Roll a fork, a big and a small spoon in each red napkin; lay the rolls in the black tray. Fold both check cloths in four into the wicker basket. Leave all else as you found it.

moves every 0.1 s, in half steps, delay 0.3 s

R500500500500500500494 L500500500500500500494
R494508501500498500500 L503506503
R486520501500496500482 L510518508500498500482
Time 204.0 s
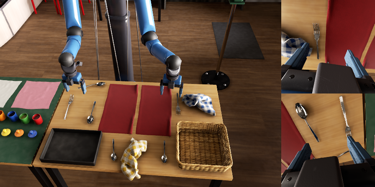C545 R403750505500600500402500521094e396703584 L540753498500600500402500521094e511707571

R473534500500494500500 L518532514500494500500
R463548501500492500481 L523544519500492500475
R459556500500492500500 L526550523500492500500
R457558500500490500488 L528552524500492500488
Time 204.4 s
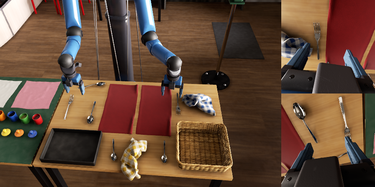C545 R400755505500600500402500519076e395703585 L542757499500600500402500519076e511707572

R457558500498490500500 L528552522500492500500
R457558500498490500492 L528552522500492500492
R461552501500492500500 L527546520500492498500
R467544502500492500496 L523540517500494498496
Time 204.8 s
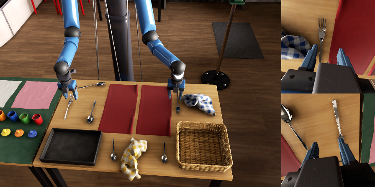C545 R390768505500600500401500511052e392704585 L549769504500600500401499513052e513708575

R473534500 L518530514500496500500
R482524500500496500500 L513520509
R490512500 L505510505500498500500
R496504501 L502504501
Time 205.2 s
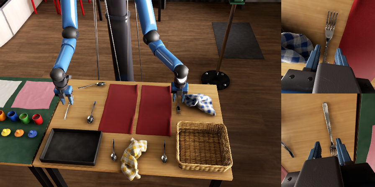C545 R383777506500600500400500506040e389703584 L553778508500600500400500509039e514708576

hold
hold
hold
R500502502 L498502500
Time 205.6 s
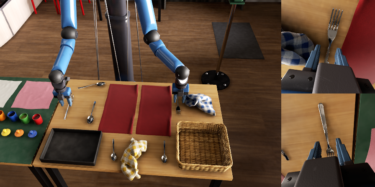C545 R381780506500600500400500505040e388703583 L555780508500600500400500507039e515708576

R500506502 L498506500
R500510502500500500497 L500510500500500500497
R500510502 L500510500
R500510502500502500496 L500510500498500499496
R500510502 L498510500
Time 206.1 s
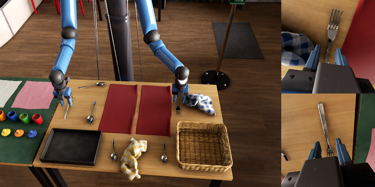C545 R381781506500600500400500505040e388703583 L555781509500600501400500508039e515708576

R500510502 L498510500500500500500
R500510502 L500510500
R502510501 L500510500
R502510501 L500510500
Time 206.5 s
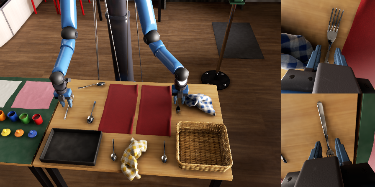C545 R381784507500600500400500506036e388702583 L554784508500600500400500508035e515708576

R500510500498502500497 L500510500500500500497
R498510500 L500510500
R499510502500500500500 L498510500
R500510500 L500510500
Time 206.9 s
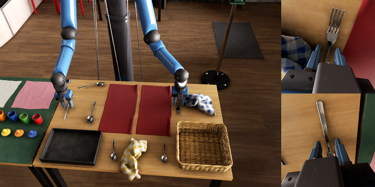C545 R382786507500600500400500506036e388702582 L554786508500600500400500508035e515708575

R500510500 L500510500
R500500500 L500500500
hold
hold
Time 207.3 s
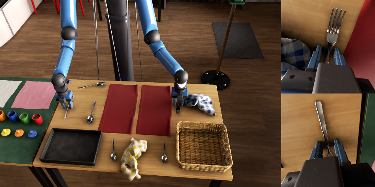C545 R382788507500600500400500506032e388702582 L554788508500600500400500508033e515708575

hold
hold
hold
R500500500500500500467 L500500500500500500468
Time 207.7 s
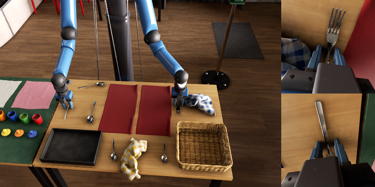C545 R382788507500600500400500506033e388702582 L554788508500600500400500508033e515708575

R500498502 L500498500
hold
R502498500 L500498502
L500498502
R500498500
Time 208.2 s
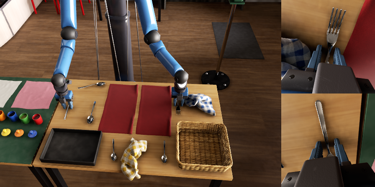C545 R382788507500600500400500506033e388702582 L554788508500600500400500508032e515708575

hold
hold
R500480500 L500480500
R502458501 L498460500500502500500
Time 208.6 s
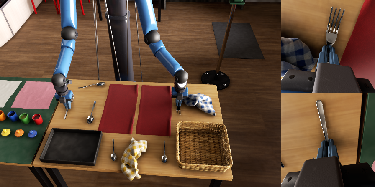C545 R382788507500600500400500506006e388702582 L554788508500600500400500508007e515708575

R514438505500506500500 L493446504500510500500
R525432508500514500500 L485444506500518500500
R540454511500524500500 L480460509500524500500
R553482516502530500500 L478482510500530500500
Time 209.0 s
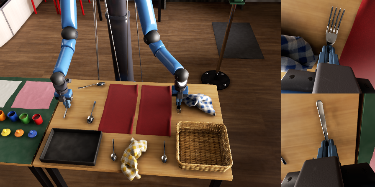C545 R382781507500600500400500507006e389704586 L554782508500600500400500509007e514709577

R559496515502532500500 L477492508500532502500
R559500515500532500500 L477496508500530502500
R560502517500532500500 L477500508500530500500
R560500517500532498500 L476500510500532500500
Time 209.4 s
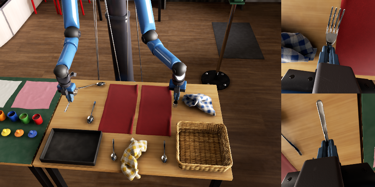C545 R392773509500600500403500526006e393706589 L549774510500600500404500529007e511710581

R558500517500532498500 L476500510500532500500
R558500517500532500500 L475500508500532500500
R558500517500532500500 L476500510500530500500
R559500515500534500500 L478500510500530500500
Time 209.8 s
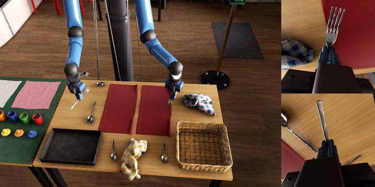C545 R404773512500600500411500546006e396707591 L545774512500600500413500549007e509711583

R559500515500534500500 L478500510500532500500
R557500515500532498500 L477500508500532500500
R558500517500532498500 L475500508500530500500
R558500517500532500500 L476500510500530500500
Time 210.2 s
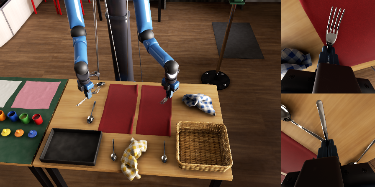C545 R419774516499600500428500570006e401707593 L539775514500600500429500571007e505713588

R557500515500532500500 L476500510500532500500
R557500515501532498500 L478498510500532500500
R558500517501532498500 L478500510500530502500
R560500517500532500500 L477500508500530502500
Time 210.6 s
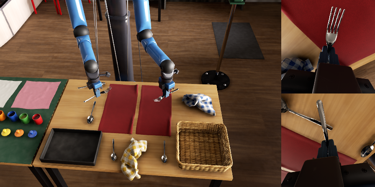C545 R432774519499600500448500585006e405707594 L534775516500600500448500586007e503713591

R560500517500532500500 L475500508500532500500
R558500517500534500500 L476500510500532500500
R558500517500534498500 L478502510500530500500
R557500515500532498500 L477504508500530500500
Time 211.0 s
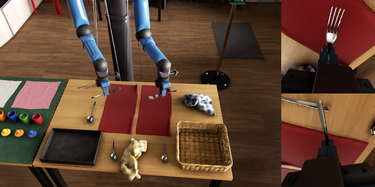C545 R443774522500600500468500595006e409706593 L529775518500600500468500595007e502714593

R559506515500532500500 L476510510500530500500
R555518516500530500500 L478518510498530500500
R537536510500520500500 L483532506498522500500
R518550506500510498500 L489544505500514500500
